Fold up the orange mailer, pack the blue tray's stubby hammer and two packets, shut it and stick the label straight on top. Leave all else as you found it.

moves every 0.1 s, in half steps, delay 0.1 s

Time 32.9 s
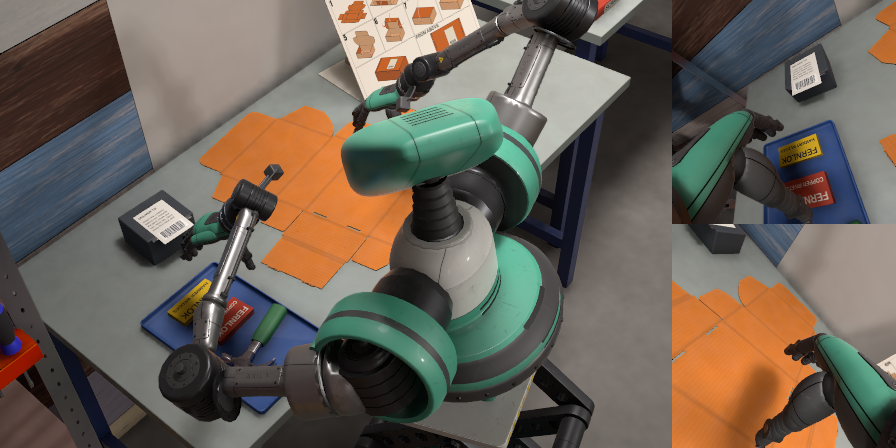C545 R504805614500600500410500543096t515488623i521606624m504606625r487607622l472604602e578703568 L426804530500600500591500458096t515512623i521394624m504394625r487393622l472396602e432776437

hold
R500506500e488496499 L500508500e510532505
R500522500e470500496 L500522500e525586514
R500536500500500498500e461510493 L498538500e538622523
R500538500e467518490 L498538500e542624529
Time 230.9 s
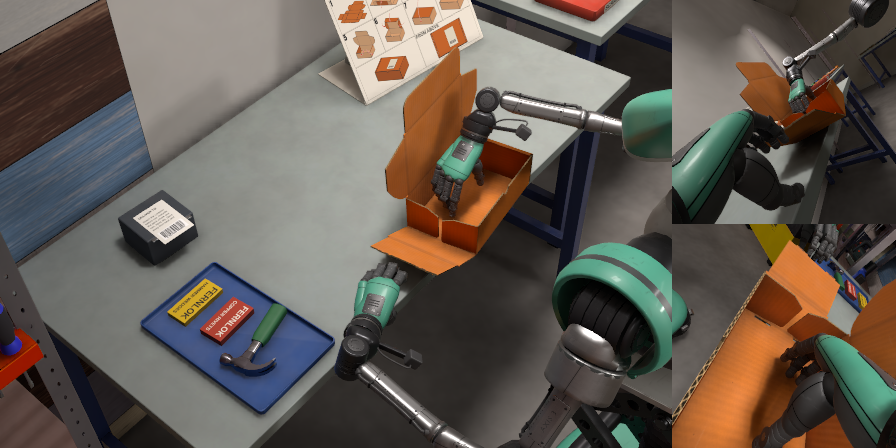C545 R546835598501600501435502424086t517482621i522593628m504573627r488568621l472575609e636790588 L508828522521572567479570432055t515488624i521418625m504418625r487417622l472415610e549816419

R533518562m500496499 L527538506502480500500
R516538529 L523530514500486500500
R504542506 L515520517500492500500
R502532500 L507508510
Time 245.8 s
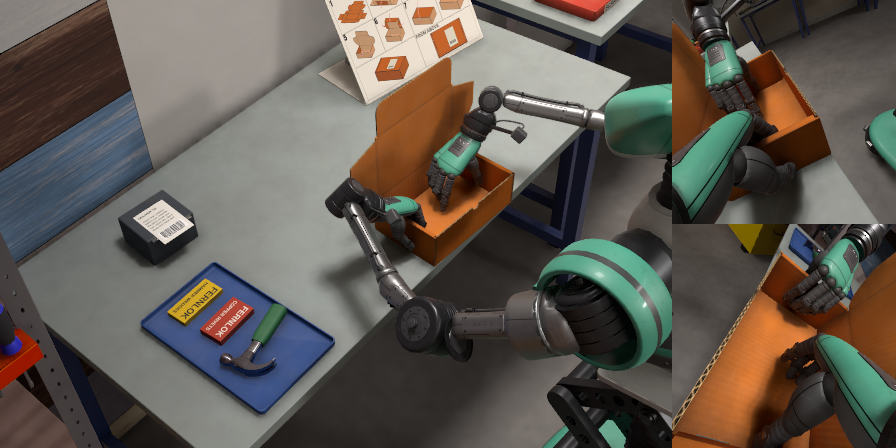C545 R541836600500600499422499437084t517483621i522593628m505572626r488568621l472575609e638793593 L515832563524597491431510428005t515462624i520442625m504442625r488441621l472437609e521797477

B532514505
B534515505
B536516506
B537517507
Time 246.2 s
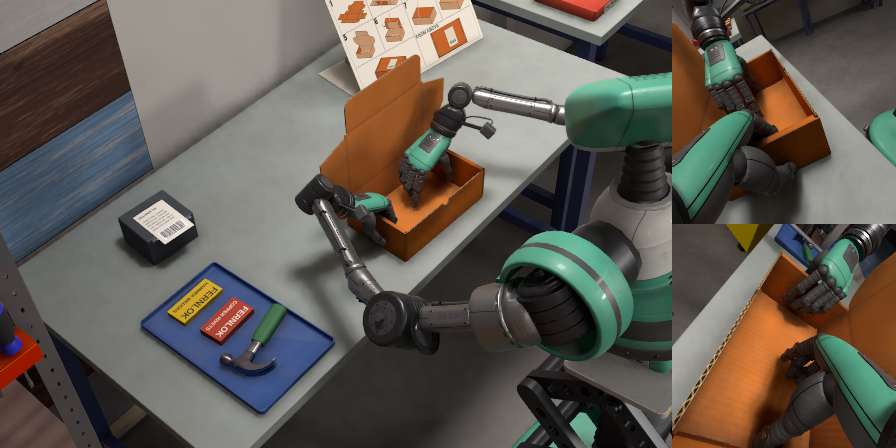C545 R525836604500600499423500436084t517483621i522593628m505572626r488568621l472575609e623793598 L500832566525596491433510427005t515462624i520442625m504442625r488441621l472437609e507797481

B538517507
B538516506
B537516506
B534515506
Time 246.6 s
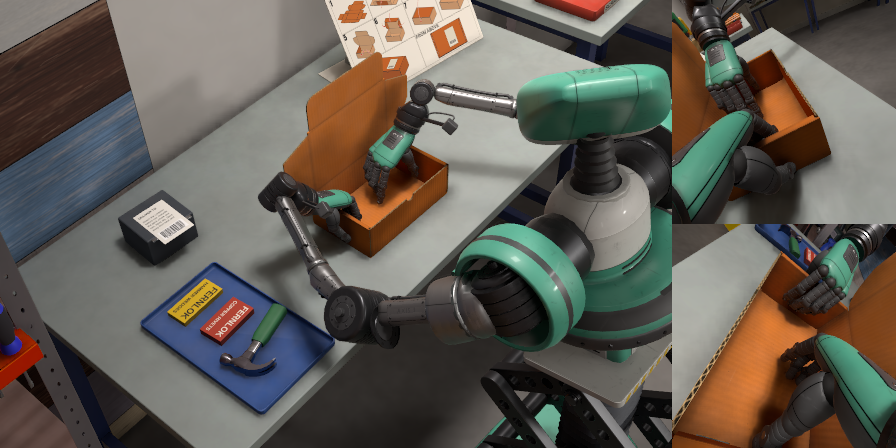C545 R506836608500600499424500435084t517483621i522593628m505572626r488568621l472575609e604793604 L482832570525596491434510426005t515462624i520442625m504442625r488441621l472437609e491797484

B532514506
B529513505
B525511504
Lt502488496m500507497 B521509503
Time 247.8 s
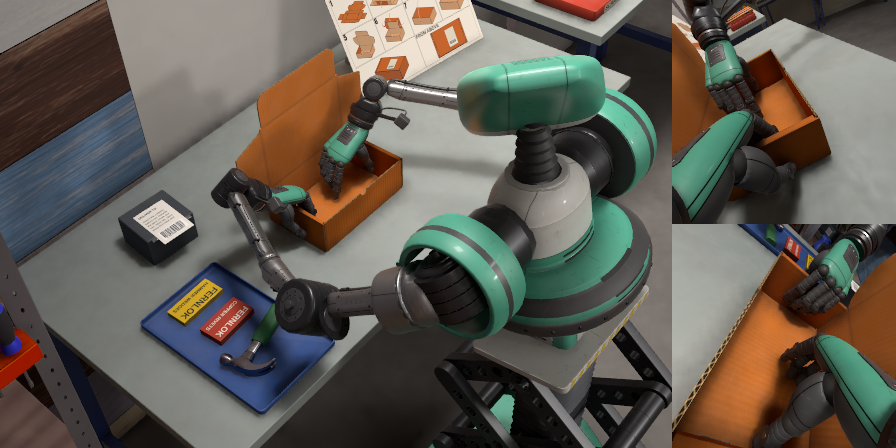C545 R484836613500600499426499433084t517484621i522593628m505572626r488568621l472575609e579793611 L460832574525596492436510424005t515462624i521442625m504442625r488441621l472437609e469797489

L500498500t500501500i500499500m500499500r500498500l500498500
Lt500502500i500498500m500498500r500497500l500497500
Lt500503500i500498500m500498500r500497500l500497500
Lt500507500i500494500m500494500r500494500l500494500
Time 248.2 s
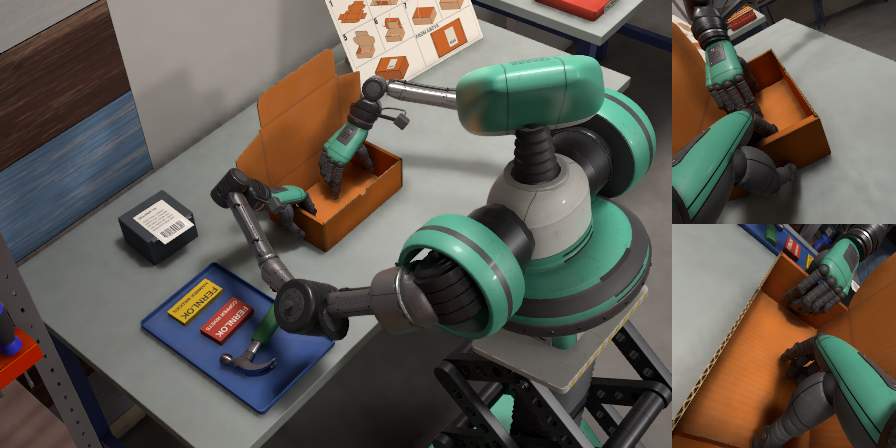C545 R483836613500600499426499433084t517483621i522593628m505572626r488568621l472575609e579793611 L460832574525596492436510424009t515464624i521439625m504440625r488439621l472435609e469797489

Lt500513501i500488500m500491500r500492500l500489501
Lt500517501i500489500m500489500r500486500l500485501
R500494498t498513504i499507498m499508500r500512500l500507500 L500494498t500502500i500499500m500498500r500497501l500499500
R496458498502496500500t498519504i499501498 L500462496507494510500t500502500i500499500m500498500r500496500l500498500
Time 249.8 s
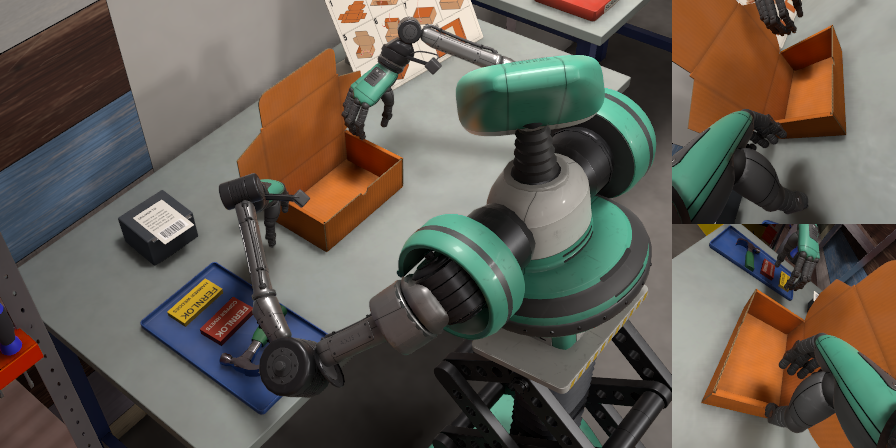C545 R499804623495600498419495442049t515515624i521580625m504579626r488580621l473582609e594783619 L449810556502600505487505401076t515499625i521408626m504408626r488407622l473410609e465796457

R552480530498516504500 L470504452498462500500
R552482530498516504500 L470506452498462500500
R552486530496516504500 L473506454498462500500e508482447
R552488530496516504500 L472510452498462500500
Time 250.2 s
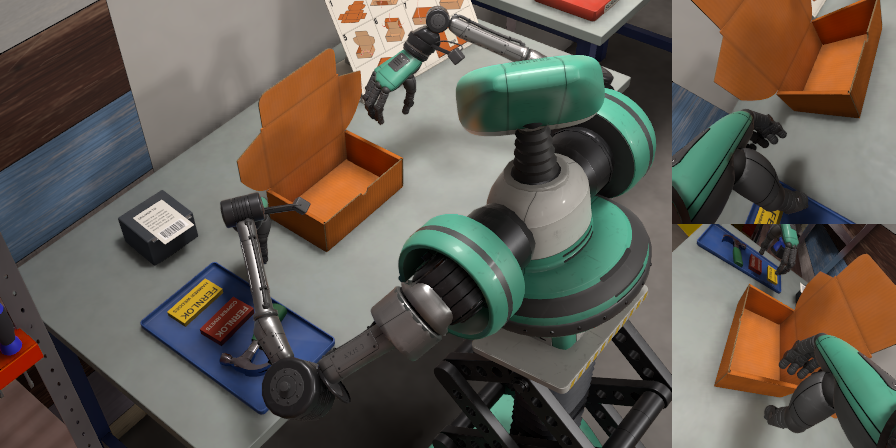C545 R510800629491600498413491452051t515514625i521580625m504580626r488580621l473582609e607782619 L442811546500600504515504401076t515499625i521408626m504408626r488407622l473410609e467794446

R552490530496516504500 L470512452498462500500
R552494530496516506500 L470516452498460498500
R552496530496516506500 L470516452496460498500
R554496530498518504500e567466485 L470518452496462500500
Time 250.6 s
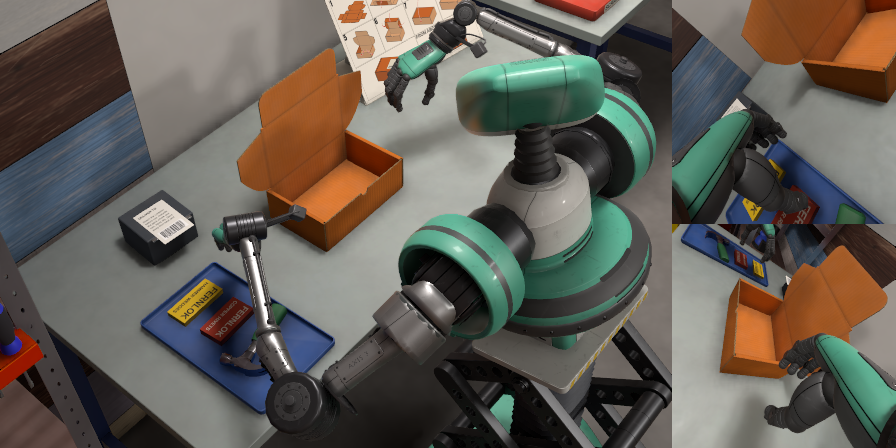C545 R521799635486599497408486463051t515514625i521580625m504580626r488580621l473582609e620779618 L436814535500600503543503410076t515499625i521408626m504408625r488407622l473410609e469790435

R554496530498518504500e561456486 L470520452498462500500
R552498530496516504500e561452482 L472520452498462500500
R552498530496516504500 L472520452498462500500
R552498530496516504500 L471520454498462500500
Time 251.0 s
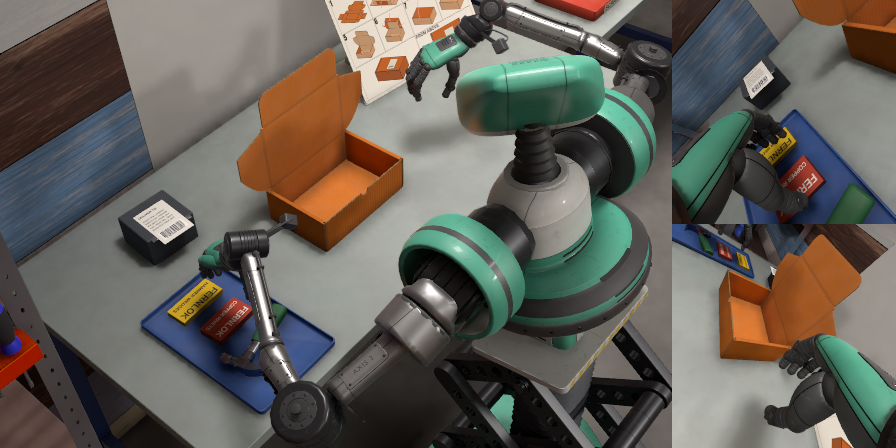C545 R532798642482598497405482475051t515514625i521580625m504580626r488580621l473582609e634770614 L430819525500600502567501425076t515499625i521408626m504408625r488407622l473410609e472786427

R550498528496514504500 L473518456498464500500
R533498518498510502500 L482512469498476500500
R513500507 L493504486498490500500
hold
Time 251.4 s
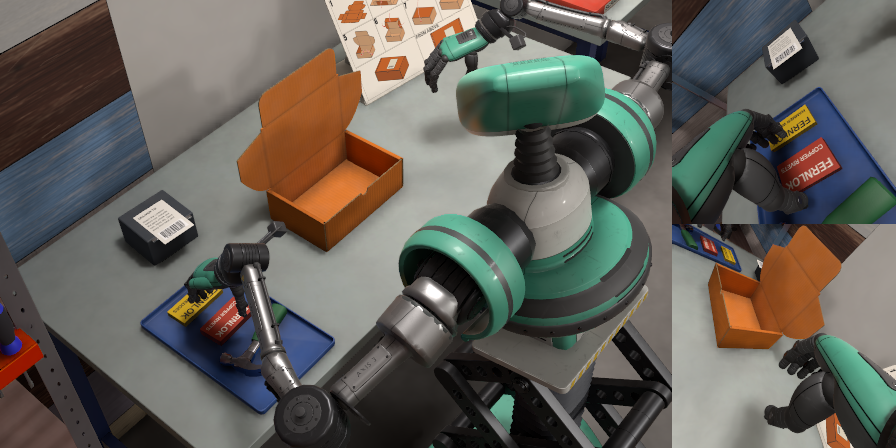C545 R541797647479598497403479484051t515514625i521580625m504580626r488580621l473582609e643758610 L425822518500600501581500441076t515499625i521408626m504408625r488407622l473410609e474783423

R500500500500500500500 L500500502
hold
hold
hold
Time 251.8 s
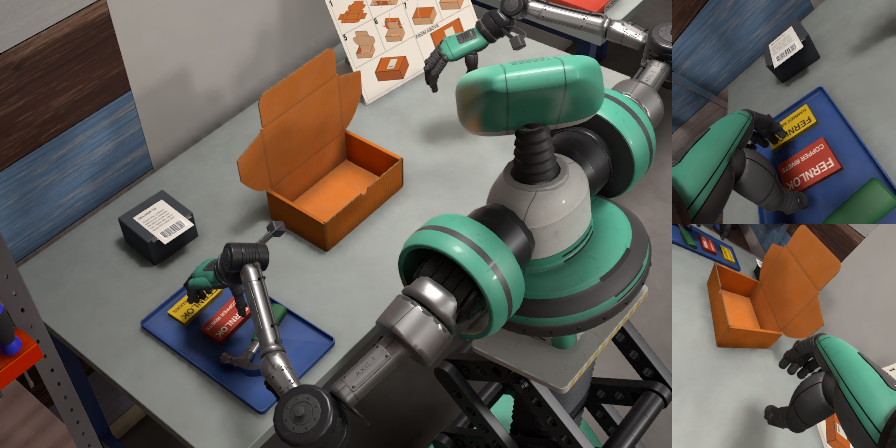C545 R541797647479598497403479484051t515514625i521580625m504580626r488580621l473582609e643757609 L425822518500600500581500442076t515499625i521408626m504408625r488407622l473410609e474784423

hold
L498524504t500496500i500503500m500503500r500504500l500499500
R500500500 L498546506t500492500
L498550504t500499500i500501500m500502500r500501500
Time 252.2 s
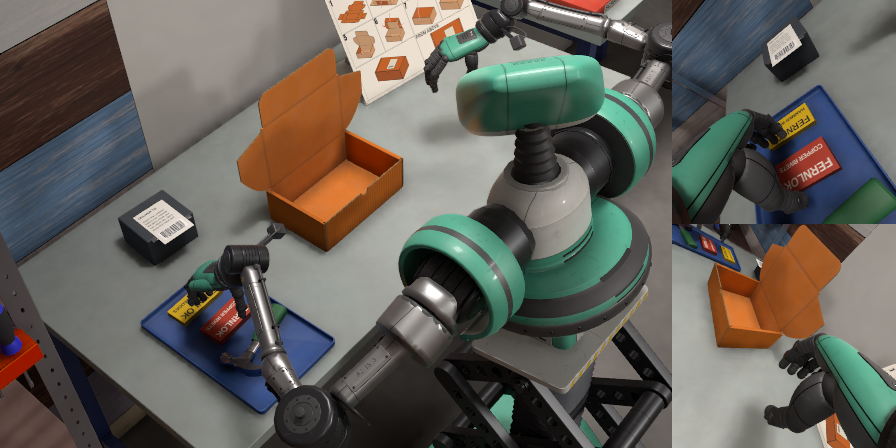C545 R541797647479598497403479484051t515514625i521580625m504580626r488580621l473582609e643757609 L425825518500600500581500441073t515497625i521409626m504409626r488409622l473409609e474784423

L498542502t500496500i500502500m500502500r500501500
L500538502t500502500i500501500m500501500
L500534500
L500520498
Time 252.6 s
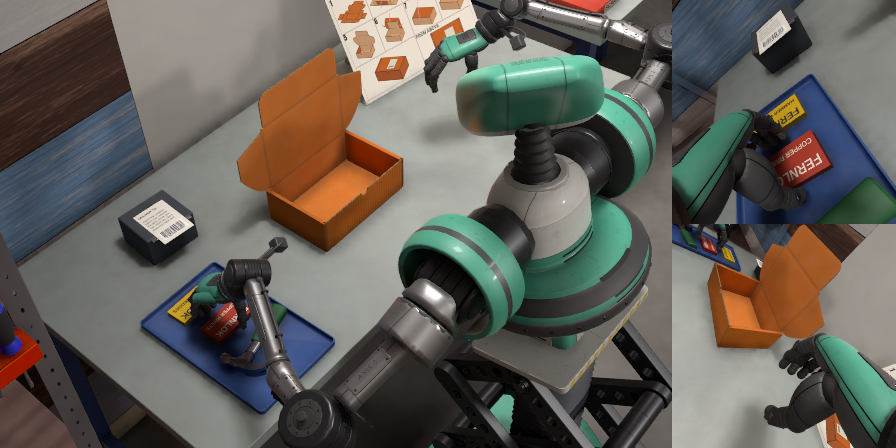C545 R541797647479598497403479484051t515514625i521580625m504580626r488580621l473582609e643757609 L424833519500600500581500441068t515494625i521411626m504412626r488410622l473409608e476789425

hold
hold
hold
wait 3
L498498502
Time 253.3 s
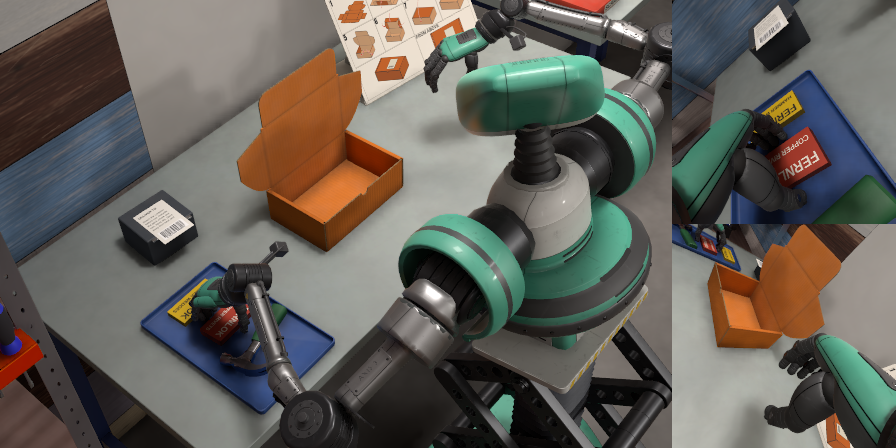C545 R541798647479598497403479484051t515514625i521580625m504580626r488580621l473582609e643757609 L424836519500600500581500441069t515495625i521411626m504412626r488411622l473409608e476789424

hold
L500500500
hold
hold
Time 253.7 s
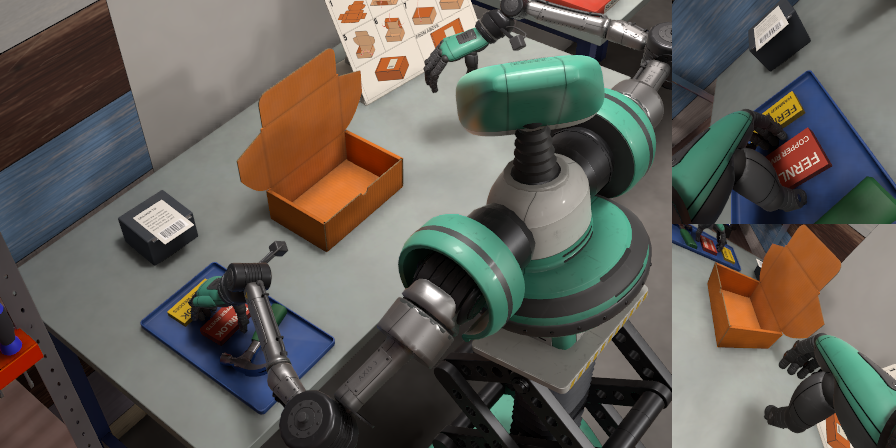C545 R541798647479598497403479484051t515514625i521580625m504580626r488580621l473582609e643757609 L424836519500600500581500441069t515495625i521411626m504412626r488411622l473409608e476790425

Lt500497500i500504500m500505500r500505500l500506501
hold
Li500504500m500505500r500505500l500505500
Lt500497500i500504500m500505500r500505500l500504500
Lt500497500i500504500m500505500r500505500l500504500
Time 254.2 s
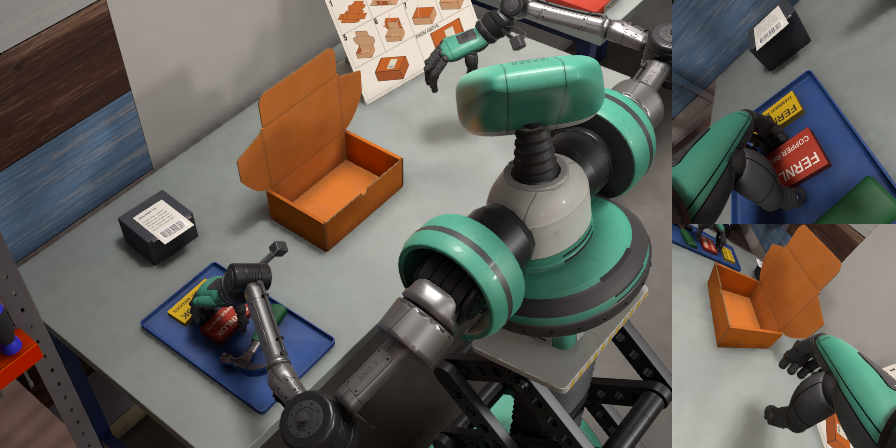C545 R541798647479598497403479484051t515514625i521580625m504580626r488580621l473582609e643757609 L424836519500600500581500441062t515493625i521415626m504416626r488415622l473415609e476790425

Lt500497500i500504500m500505500r500505500l500505500
Lt500497500i500505500m500506500r500505500l500504500
Lt500496500i500505500m500501500r500505500l500504500
Li500505500r500505500l500504500
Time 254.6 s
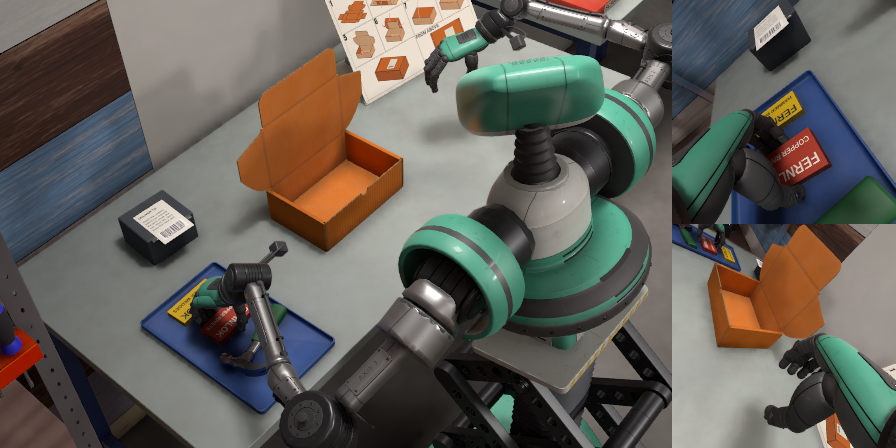C545 R541798647479598497403479484051t515514625i521580625m504580626r488580621l473582609e643757609 L424836519500600500581500441054t515490625i521420626m504421626r488421622l473420609e476790425

Lt500501500i500506500r500502500l500504500
Lt500496499i500502499m500503499l500504500
Lt500490499i500504499m500504499l500502500
Lt501483498i500505499m500505499r500502499
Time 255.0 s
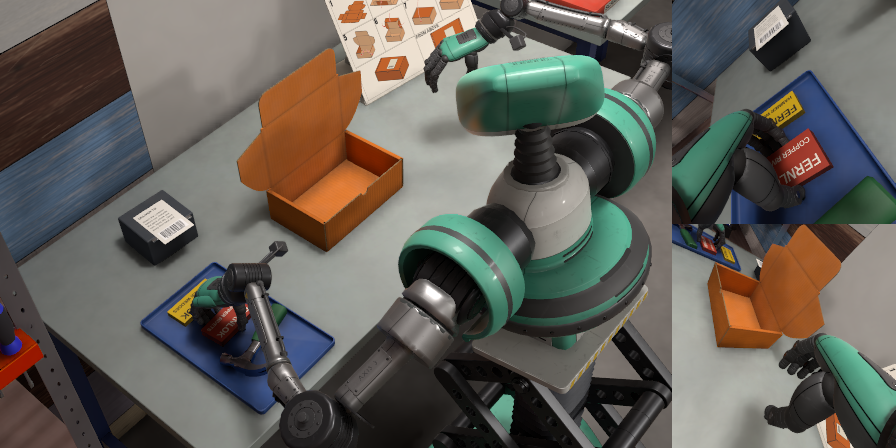C545 R541798647479598497403479484051t515514625i521580625m504580626r488580621l473582609e643757609 L424836519500600500581500441052t515490624i521423625m504423625r488424622l473426609e476790425

Li500506499
L500498500t500484498i500508499m501506499l500502500
Li500509499
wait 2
L502458504
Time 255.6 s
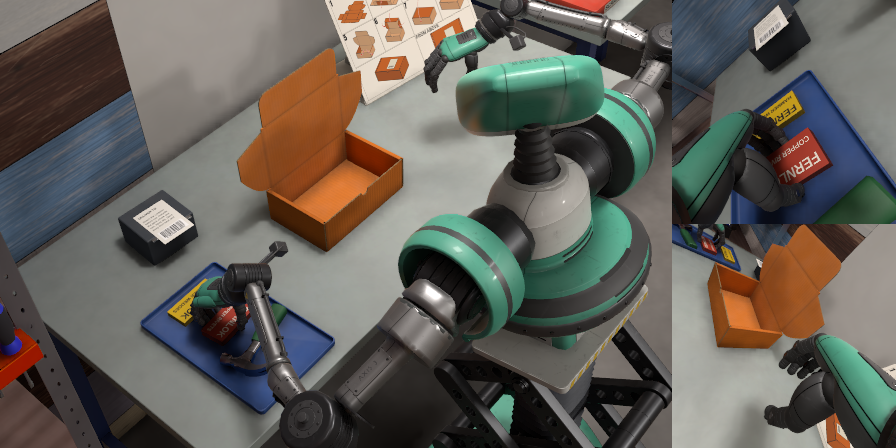C545 R541798647479598497403479484051t515514625i521580625m504580626r488580621l473582609e643757609 L424836519500600500581500441050t516488624i521424625m504424625r488424621l473428609e476790425

L507420512
L523416536
L541436561500502500500
L552454580
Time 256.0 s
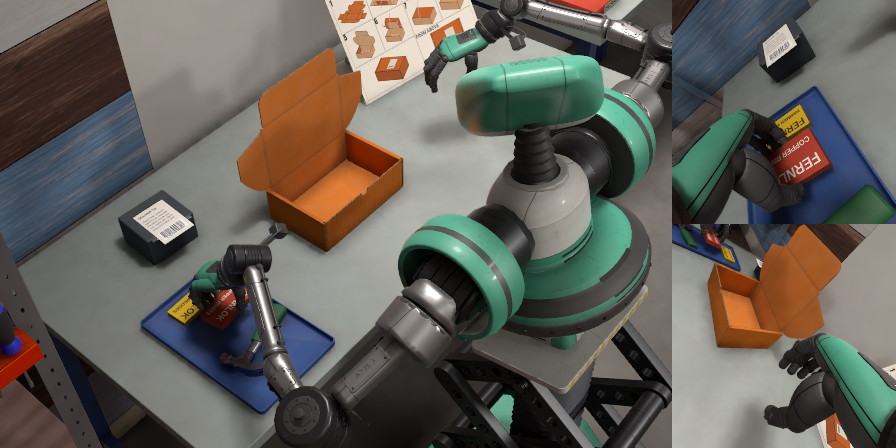C545 R541797647480598497403479484051t515514625i521580625m504580626r488580621l473582609e643757609 L426824522500600500581500442050t515488624i521424625m504424625r488424621l473428609e474789427

L557462588500502500500
L559468590500502500500
L559468590
L559472590500502500500
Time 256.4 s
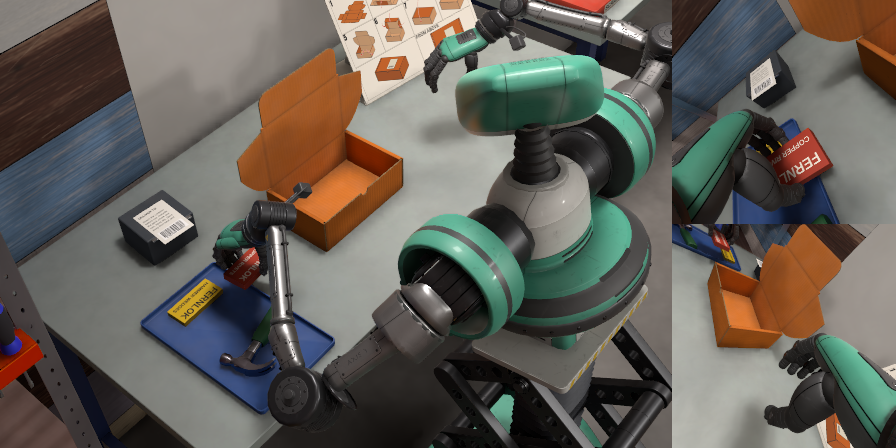C545 R541798647480598497403479484051t515514625i521580625m504580626r488580621l473582609e643757609 L438816540500600500580500440050t515488624i521424625m504424625r488424621l473428609e469797445

L559476592500504500500
L559482592
L559488592502502500500
L561494592502502500500e509498592
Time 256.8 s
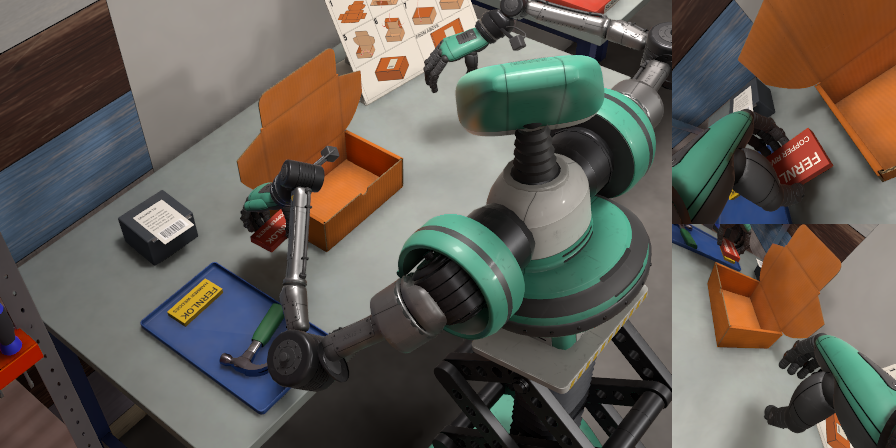C545 R541798647480598497403479484051t515514625i521580625m504580626r488580621l473582609e643757609 L450811559500600499579500439050t515488624i521424625m504424625r488424621l473428609e468801467

L561498592
L561498592502504500500
L561498592
L561498592500502500500e526484586
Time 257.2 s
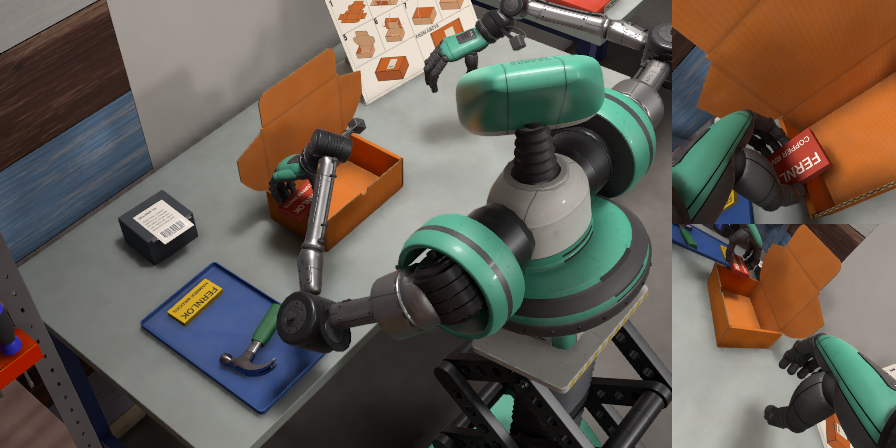C545 R541798647480598497403479484051t515514625i521580625m504580626r488580621l473582609e643757609 L463811579500600500578500437050t515488624i521424625m504424625r488424621l473428609e471800487

L561498592500502500500e516462581
L561498592502504500500e511446575
L561496592e524450576
L561496590502502500500e544462579
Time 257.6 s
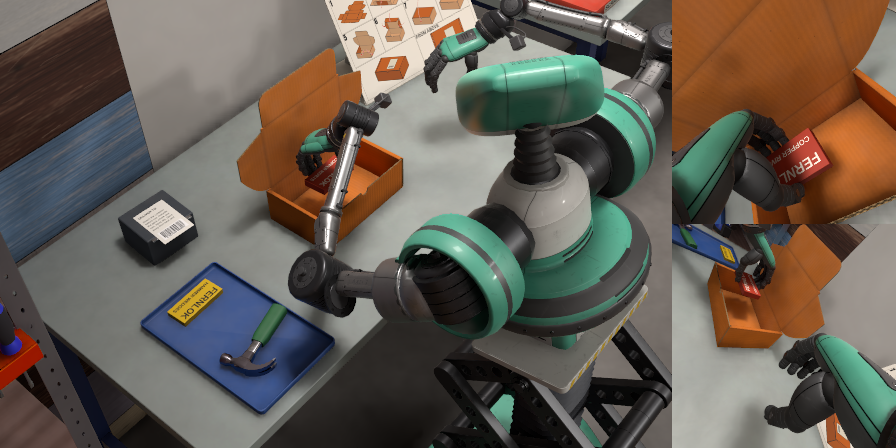C545 R541798647480598497403479484051t515514625i521580625m504580626r488580621l473582609e643757609 L476811598500600500577500436050t515488624i521424625m504424625r488424621l473428609e475793504

L556498584e547464573
L536498554502502500500e529472544
L513498519
hold
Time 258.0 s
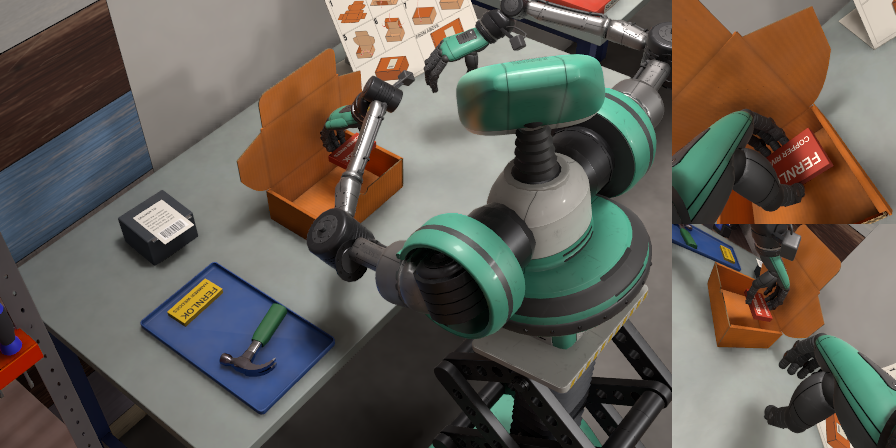C545 R541798647479598497403479484051t515514625i521580625m504580626r488580621l473582609e643757609 L487811615500600500576500435050t515488624i521424625m504424625r488424621l473428609e483786518

hold
hold
hold
L500538500e492500495
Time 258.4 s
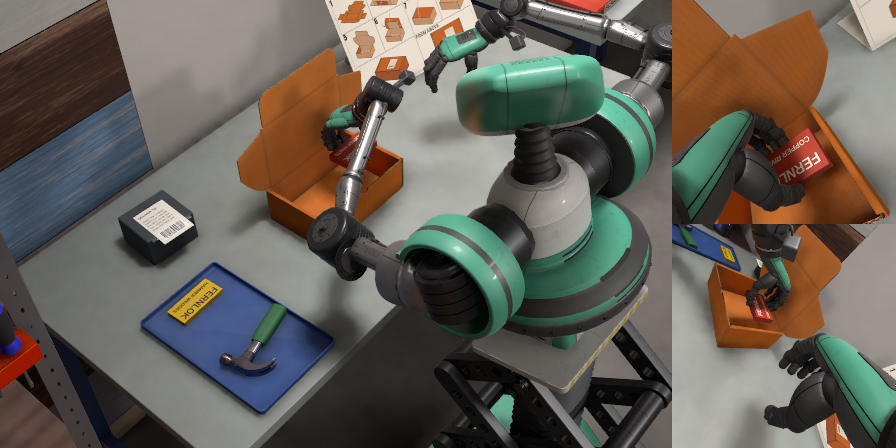C545 R541798647480598497403479484051t515514625i521580625m504580626r488580621l473582609e643757609 L487811615500600500576500435050t515488624i521424625m504424625r488424621l473428609e483786518

L498578500e493514488
L496596498e501528488
L500590500500500500500
L502570500
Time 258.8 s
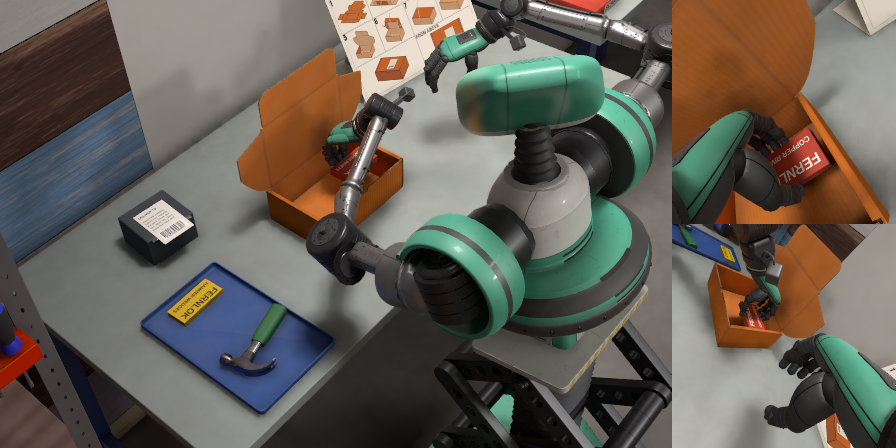C545 R541798647480598497403479484051t515514625i521580625m504580626r488580621l473582609e643757609 L486824615500600500576500435050t515488624i521424625m504424625r488424621l473428609e483789516

L502548498
L500522498
hold
hold
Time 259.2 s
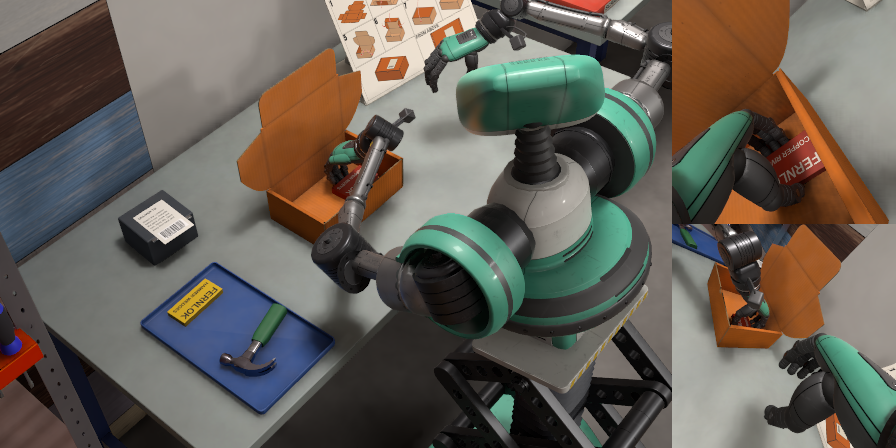C545 R541798647479598497403479484051t515514625i521580625m504580626r488580621l473582609e643757609 L486836615500600500576500435050t515488624i521424625m504424625r488424621l473428609e485793515

L500454500t499488499i500506499m499504499r501501500
L500408500t500496500i500502500m500502500r500501500
L498388496t500501500i500499500m500499500r500499500l500499500e481456509
L491400487t500501500i500499500r500499500l500498500
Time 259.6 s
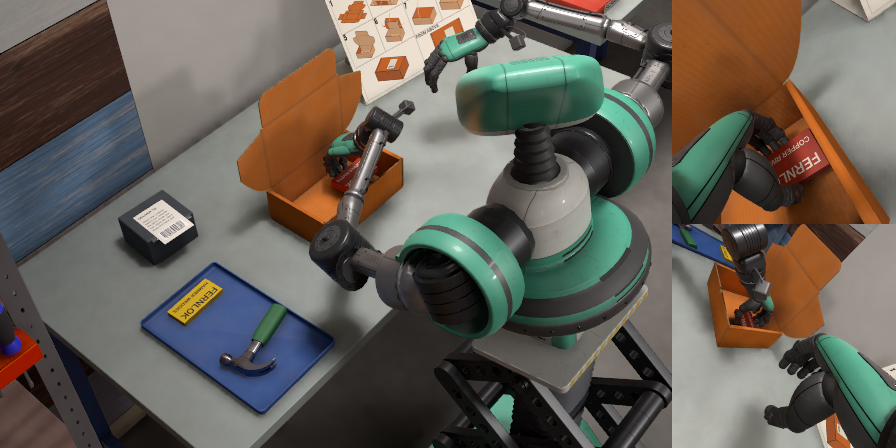C545 R541798647480598497403479484051t515514625i521580625m504580626r488580621l473582609e643757609 L486827615500600500576500435050t515489624i521423625m504424625r488424621l473428609e484790516

L471428466t500501500i500498500m500498500r500498500l500497500
L454458445t500502500i500497500m500497500r500496500l500496500
L437484428498498500500t500507500i500490500m500490500r500489500l500486500
L430494419t500510500i500486500m500486500r500486500l500483499e448510424
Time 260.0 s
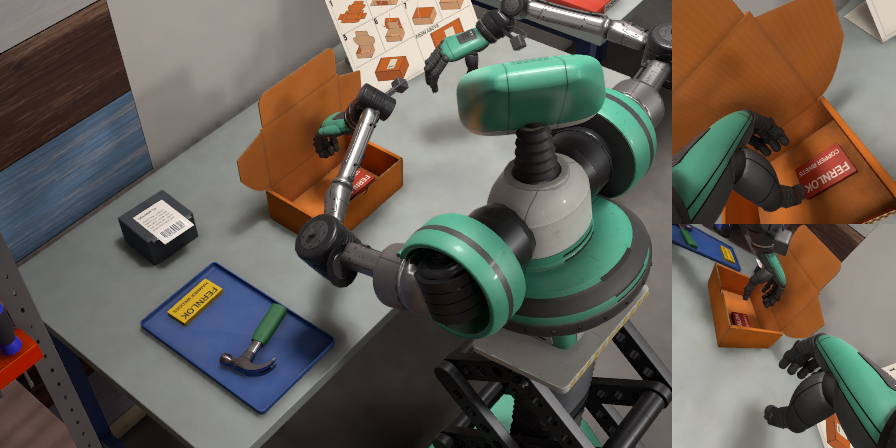C545 R541798647479598497403479484051t515514625i521580625m504580626r488580621l473582609e643757609 L481812609499600501576501435054t515490624i521421625m504422625r488422621l472425609e477786512

L428500413500498500500t500507500i500489500e450510413
L430500413r500494500e455508411
L430500415l500497499
L428498415498498498500
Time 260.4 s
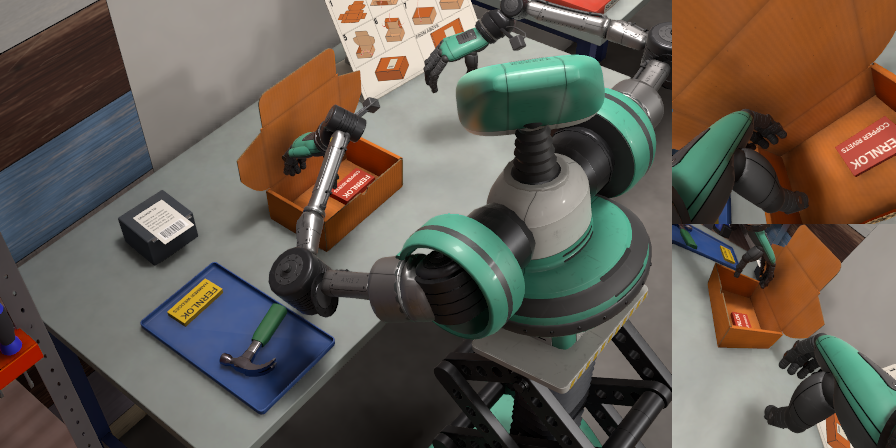C545 R541798647479598497403479484051t515514625i521580625m504580626r488580621l473582609e643757609 L466811591499600501577501436076t515499624i521408626m504408625r488408622l472408608e466788494

L428500415
L428500415
L428502415500498500500e485488409
L428504417e490484411
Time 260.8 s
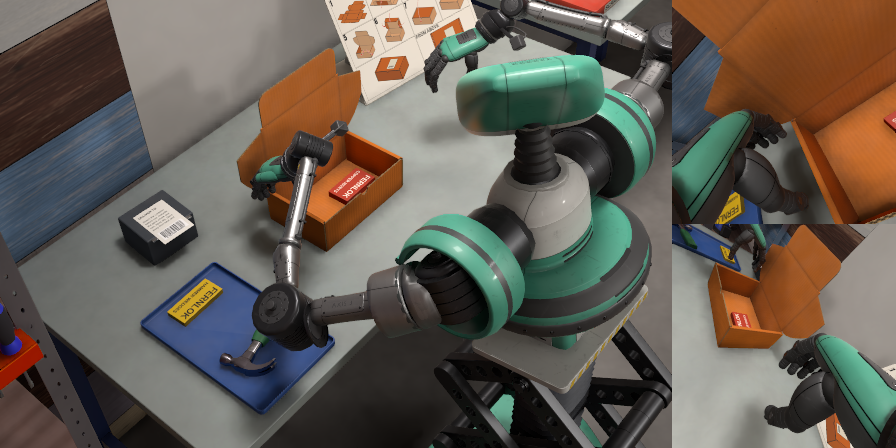C545 R541798647479598497403479484051t515514625i521580625m504580626r488580621l473582609e643757609 L451811573500600500577500436076t515499624i521408626m504408625r488407622l472406608e461788475

L424510421
L422516423498498500500
L418520426
L419524430
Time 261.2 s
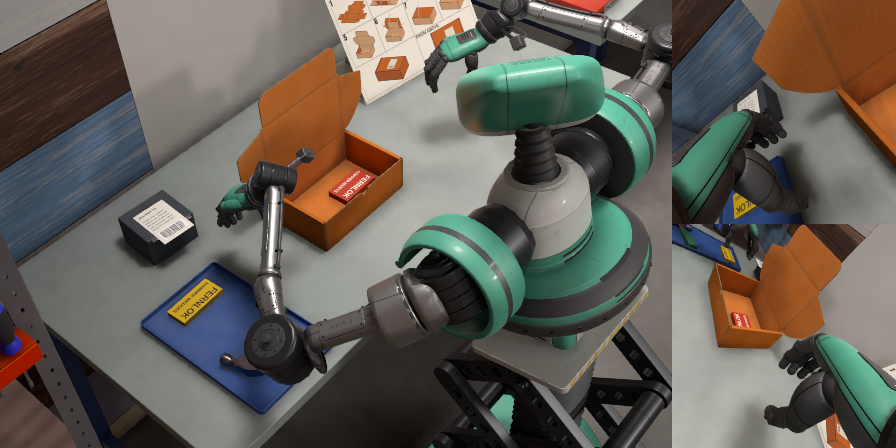C545 R541798647479598497403479484051t515514625i521580625m504580626r488580621l473582609e643757609 L435813556500600500578500437076t515499624i521408626m504408625r488407622l472406608e460786457

L419528430
L419528430500498500500
L417526430e507480455
L423524435
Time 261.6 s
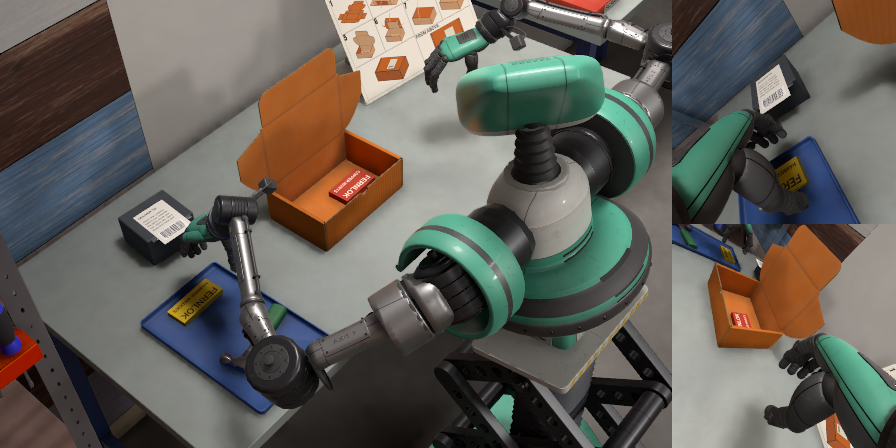C545 R541797647479598497403479484051t515514625i521580625m504580626r488580621l473582609e643757609 L417819541500600500579500438076t515499624i521408626m504408625r488407622l472406608e462783445

L451514457
hold
hold
hold
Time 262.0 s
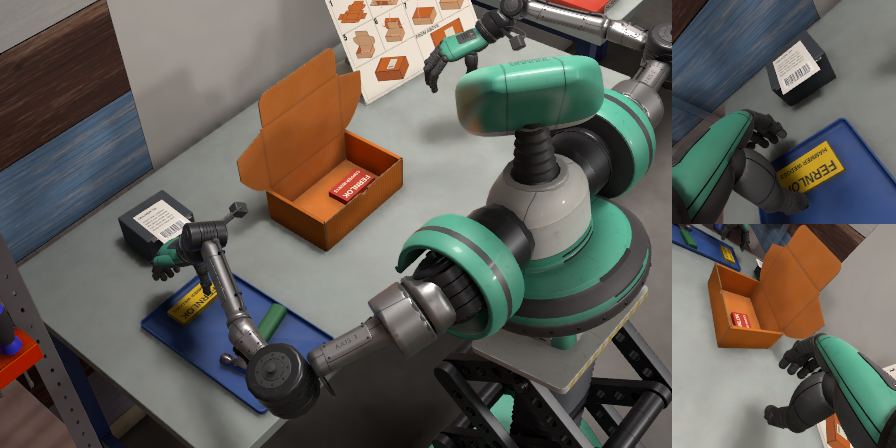C545 R541797647479598497403479484051t515514625i521580625m504580626r488580621l473582609e643757609 L406822532500600500579500438076t515499624i521408626m504408625r488407622l472406608e463781440

hold
hold
hold
L502500502
hold
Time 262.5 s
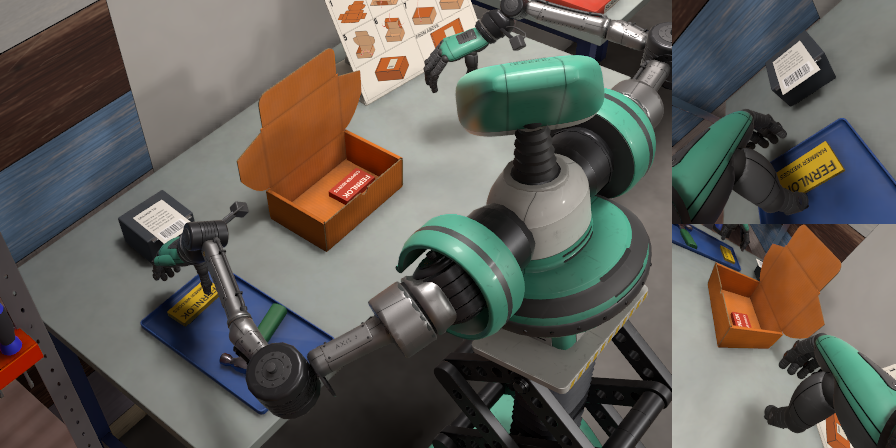C545 R541797647479598497403479484051t515514625i521580625m504580626r488580621l473582609e643757609 L407822532500600500579500439076t515499624i521408626m504408625r488407622l472406608e463781440

L500500500
hold
L500502498t500497500i500502500m500503500r500503500l500502501
L502516498t500495500i500504500m500505500r500505500l500504502
L504532498t500495500i500504500
L506540496t500495500i500504500m500505500r500505500l500504501
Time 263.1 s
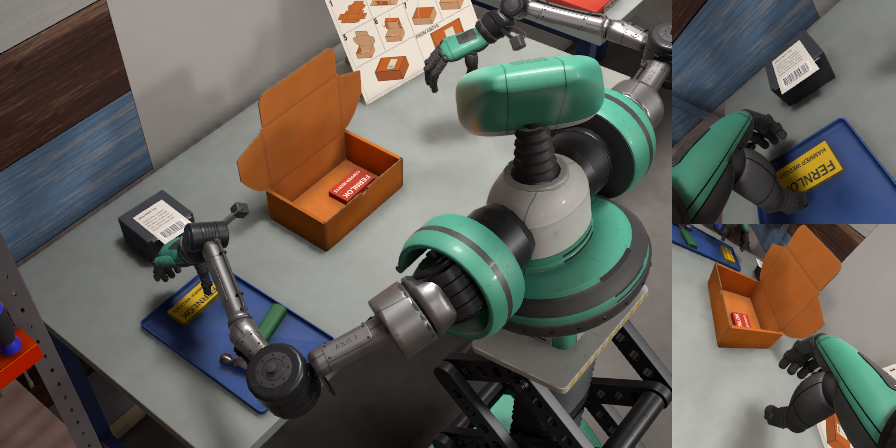C545 R541797647479598497403479484051t515514625i521580625m504580626r488580621l473582609e643757609 L407823532500600500579500439072t515497624i521410626m504410625r488410622l472408608e463781440

L504538496500498500500t500499500i500499500m500501500l500503500
L502532498t500491500i500504500m500502500
L502528500t499498500i500502500
L500526500t500494500i500503500m500502500
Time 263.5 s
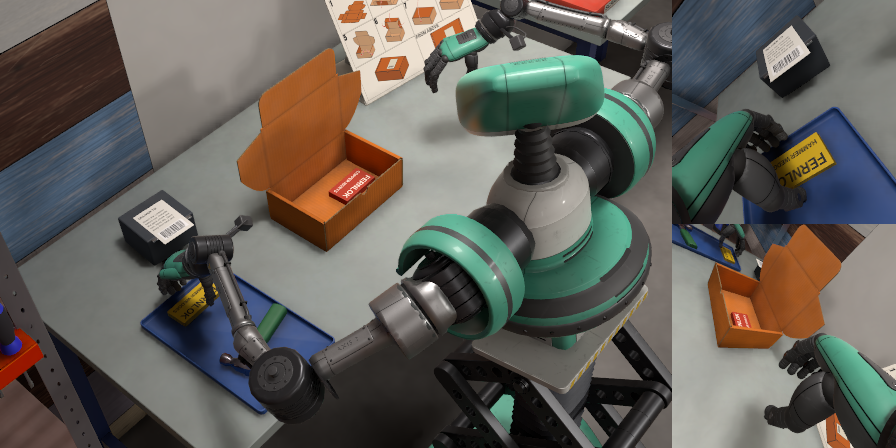C545 R541797647479598497403479484051t515514625i521580625m504580626r488580621l473582609e643757609 L407831532500600500579500439065t516492624i521412626m504414625r488414622l472413609e464783440

L500524500t500502500m500501500
L502516500
hold
hold
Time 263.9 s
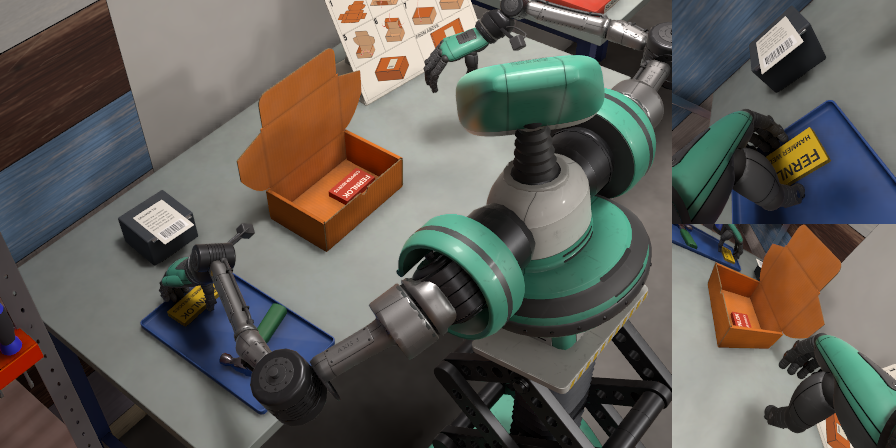C545 R541797647479598497403479484051t515514625i521580625m504580626r488580621l473582609e643757609 L407836532500600500579500439059t515490624i521415626m504417625r488415622l472413609e464785440

hold
Lt500497500i500502500m500502500r500503500l500504500
Lt500495500i500504500m500505500r500505500l500506500
Li500504500l500506500
Lt500496500i500505500m500505500r500505500l500506500
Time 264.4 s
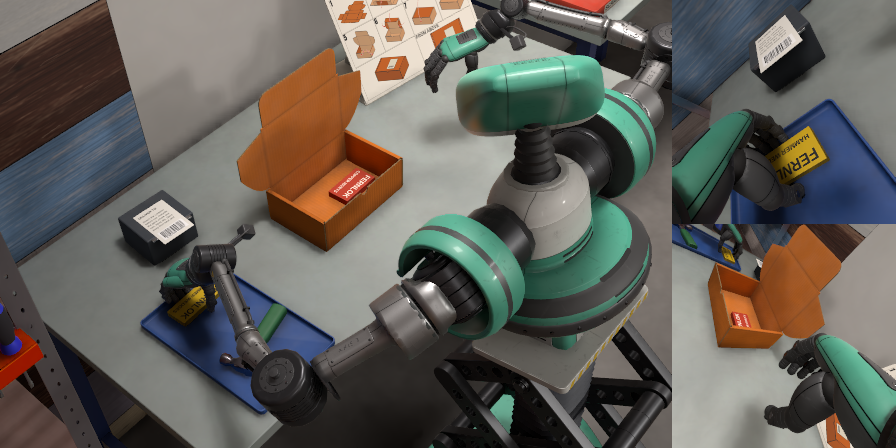C545 R541798647479598497403479484051t515514625i521580625m504580626r488580621l473582609e643757609 L408836532500600500579500439055t515488624i521417626m504419625r488418622l472418609e464785440

Lt500496500i500505500m500505500r500505500l500506500
Lt500496500i500505500m500502500r500505500l500506500
Lt500496500i500505500m500499500r500505500l500506500
Lt500501500i500506500r500505500l500506500
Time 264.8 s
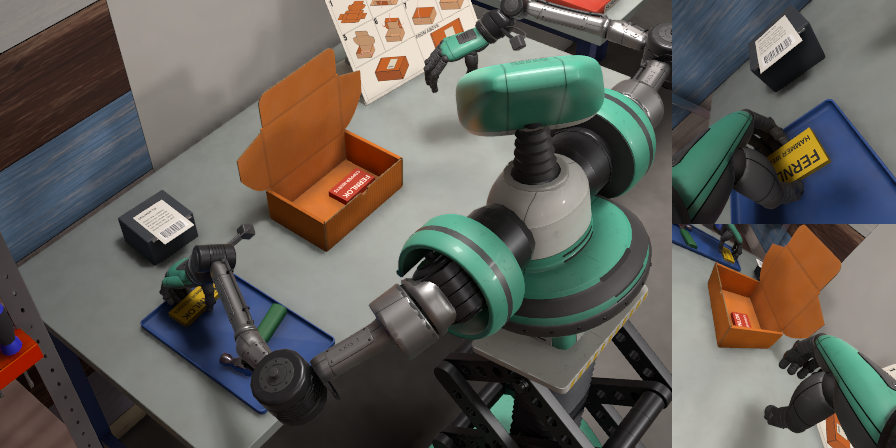C545 R541797647479598497403479484051t515514625i521580625m504580626r488580621l473582609e643757609 L408836532500600500579500439048t515485625i521422626m504423625r488423622l472425609e464785440

Lt500498500i500502500m500501500r500501500l500501500
Lt500491499i500503499m500504499r500501500
Lt500484498i500505499m500505499r500501500
Lt500483497i500506499m500504499
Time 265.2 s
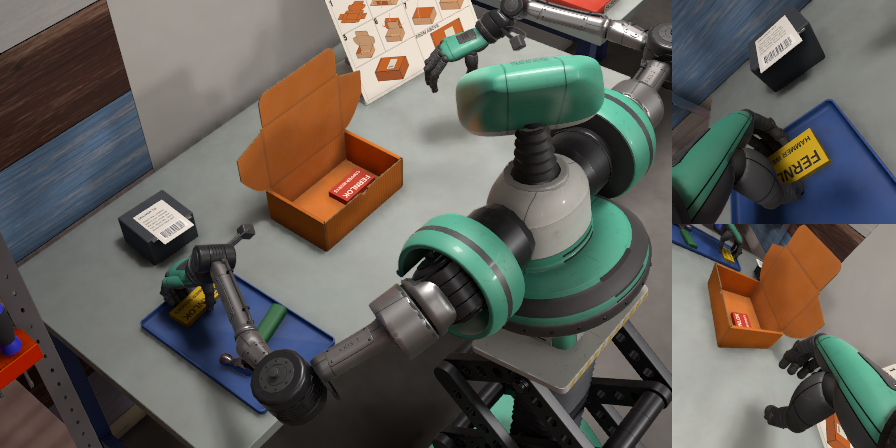C545 R541798647479598497403479484051t515514625i521580625m504580626r488580621l473582609e643757609 L408836532500600500579500439047t516486625i521424626m504423625r488425622l472428609e464785440

Li500508499m500505499
Lr500503499l501501500
Li500509499
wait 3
L500460504
L505424510
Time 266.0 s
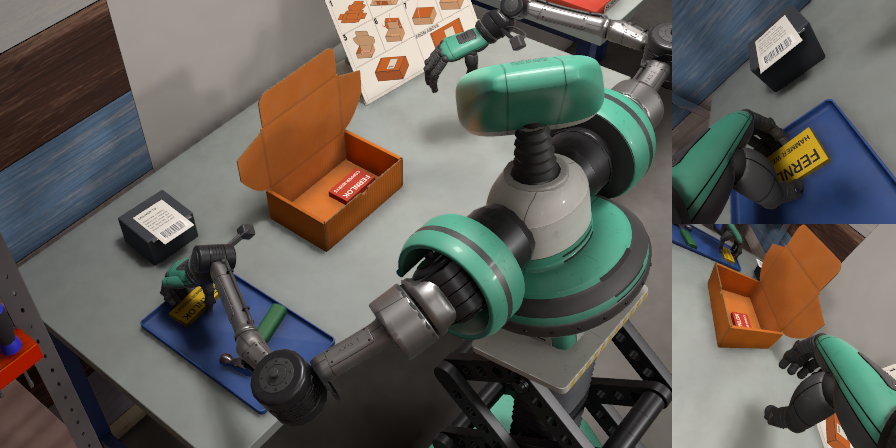C545 R541798647479598497403479484051t515514625i521580625m504580626r488580621l473582609e643757609 L408836532500600500579500439045t516483624i521424625m504424625r487425622l473428609e464785440

L526416528
L549438545500502500500
L566456557
L573466563500502500500e489506541
